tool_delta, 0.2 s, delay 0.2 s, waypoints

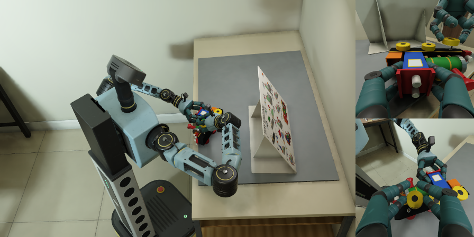R -48 1311 1207, -55 57 60, 74 0 67, 11, tips 19 -16 129, 19 12 127, -19 24 131, -19 -24 131. L -49 1387 1315, 79 19 -58, -58 -3 -81, 38, tips 19 27 131, 19 -27 130, -19 -27 131, -19 27 131. Base. Camera 2213, -9 72 68, 99 13 0

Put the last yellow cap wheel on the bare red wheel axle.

R498500501500500501499t500500500i500499500m500488497r500512497 L500500499500500500486t500490498i500518495m500519494r500481495 B500500500
